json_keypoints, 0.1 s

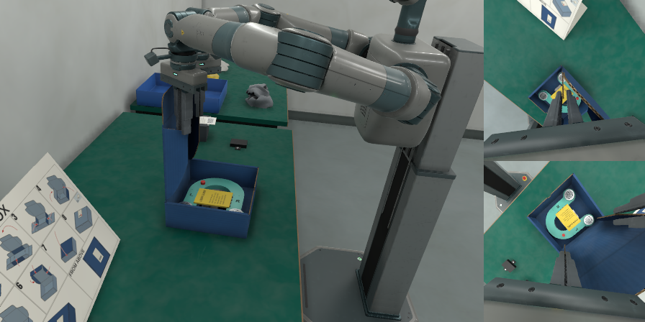R 643 141 282, -1 0 -100, 77 64 -1, 2. L 651 292 293, 0 -1 -100, 80 -60 0, 12. Base. Camera 435 1194 715, 5 -87 -48, -99 -10 8
{"right": {"points": [644.6, 141.0, 402.4, 634.5, 133.8, 282.5, 651.3, 147.7, 282.3]}, "left": {"points": [651.4, 293.0, 413.4, 663.9, 282.4, 293.4, 638.3, 301.7, 293.3]}, "base": [0.0, 0.0, 0.000]}

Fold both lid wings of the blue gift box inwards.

{"right": {"points": [652.3, 150.0, 401.4, 643.8, 144.4, 281.4, 661.4, 154.0, 281.4]}, "left": {"points": [644.2, 341.4, 442.4, 655.9, 319.2, 323.9, 629.5, 337.0, 322.3]}, "base": [0.2, 0.1, -0.001]}
